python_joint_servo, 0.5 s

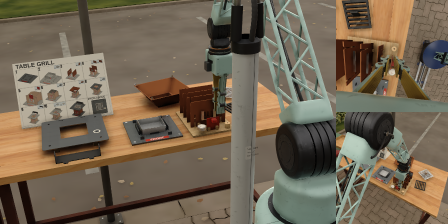R joints 4 37 109 1 34 85, 760 -50 101, 1 1 -100, -100 0 -1, 18. Torso joints 150. Camera -765 568 852, 88 -23 -42, -27 -96 -5
arm.servo_j([0.072, 0.641, 1.898, 0.014, 0.593, 1.490])
arm.gripper.move(0.018)
torso.move(0.150)

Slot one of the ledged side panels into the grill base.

arm.servo_j([0.049, 0.586, 1.740, 0.007, 0.799, 1.520])
arm.gripper.move(0.028)
